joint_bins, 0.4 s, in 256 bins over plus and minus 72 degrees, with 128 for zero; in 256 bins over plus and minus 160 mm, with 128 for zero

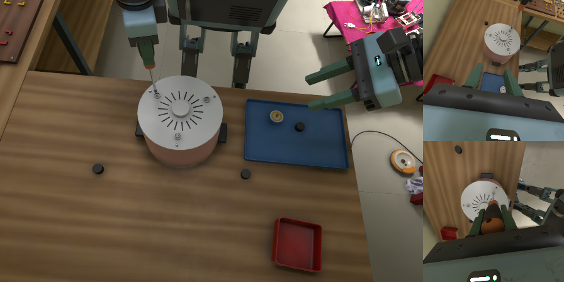R joints 153 40 -112 128 -61 78 151, 348 -154 297, 0 0 -100, -96 -29 0, 33. L joints 121 64 -86 117 127 -63 139, 425 165 323, 1 -71 -71, -100 -1 -1, 46. Torso joints 447. Base. Camera 718 -31 730, -40 4 -92, -7 100 7

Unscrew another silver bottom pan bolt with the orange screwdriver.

128 128 127 129 127 127 129 1 128 128 128 128 128 128 128 107 128 128 128 128
